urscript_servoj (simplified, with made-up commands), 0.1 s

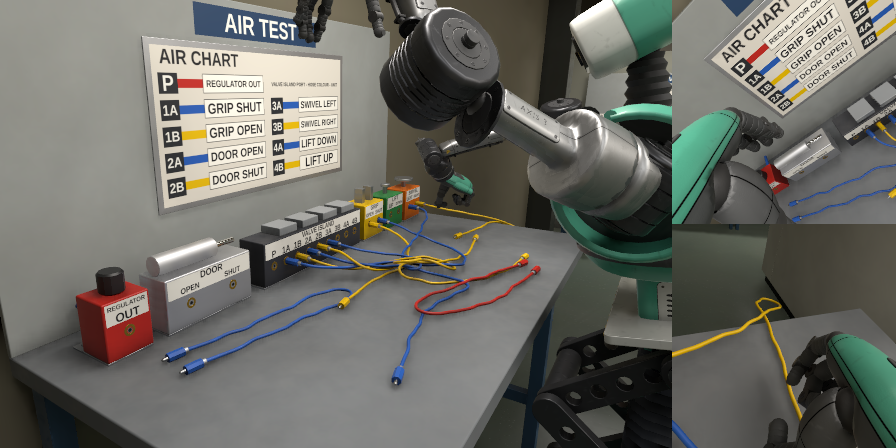R joints 115 51 -117 89 -107 111 -6, 524 -415 75, 23 -29 -93, -69 -73 6, 20, tips 17 22 106, 17 71 108, 7 43 74, -10 40 66, -21 39 59. L joints 133 46 -61 85 84 -115 37, 470 239 487, 0 0 -100, -100 0 0, 96, tips 15 12 123, 21 -106 124, 4 -106 125, -13 -107 122, -28 -104 102. Torso joints 196. Base. Camera 35 911 404, 54 -80 -27, -83 -56 0
right: servoj([2.0048, 0.8912, -2.0385, 1.5608, -1.8686, 1.9427, -0.1106])
right: rq_move(202)
right: set_thumb([0.017, 0.022, 0.106])
right: set_index([0.017, 0.071, 0.108])
right: set_middle([0.007, 0.043, 0.074])
right: set_ring([-0.010, 0.040, 0.066])
right: set_little([-0.021, 0.039, 0.059])
left: servoj([2.3176, 0.7952, -1.0664, 1.4853, 1.4675, -2.0098, 0.6516])
left: rq_move(0)
left: set_thumb([0.015, 0.012, 0.123])
left: set_index([0.021, -0.106, 0.124])
left: set_middle([0.004, -0.106, 0.125])
left: set_ring([-0.013, -0.107, 0.122])
left: set_little([-0.028, -0.104, 0.102])
set_torso([0.196])
set_base([0.000, 0.000, 0.0000])

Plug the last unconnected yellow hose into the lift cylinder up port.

right: servoj([2.0310, 0.8548, -2.0843, 1.5350, -1.7131, 1.9678, 0.0640])
right: rq_move(201)
right: set_index([0.017, 0.072, 0.108])
right: set_middle([0.007, 0.044, 0.073])
right: set_ring([-0.010, 0.040, 0.065])
left: servoj([2.3139, 0.7975, -1.0671, 1.4887, 1.4681, -2.0074, 0.6530])
set_torso([0.197])
set_base([0.000, 0.000, 0.0001])
